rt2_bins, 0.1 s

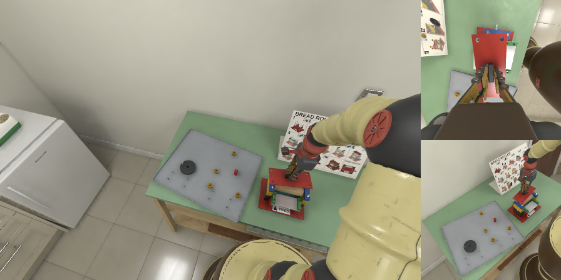R 422 -191 224, 0 1 -100, -98 18 0, 13. Base. Camera 51 185 974, 62 -4 -79, -6 -100 0

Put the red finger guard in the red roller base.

0 126 125 122 128 127 122 255 128 128 128
